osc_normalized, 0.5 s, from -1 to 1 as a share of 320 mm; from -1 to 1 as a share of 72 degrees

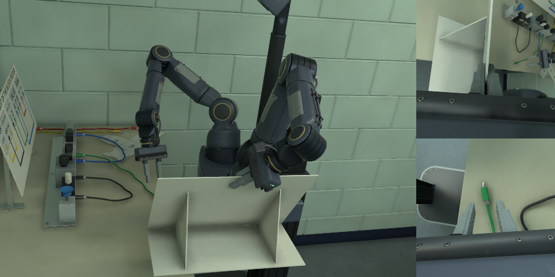R 361 -14 921, -10 43 -90, 97 23 0, 34. L 241 488 1202, 56 -43 -71, -3 -87 50, 3. Base. Camera 612 1435 1788, -26 -87 -42, -96 24 10

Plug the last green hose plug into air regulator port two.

[-0.018, 0.073, -0.144, -0.001, 0.003, 0.076, 0.46, 0.001, 0.000, 0.000, 0.000, 0.000, 0.000, 0.99, 0.000, 0.000, 0.000]
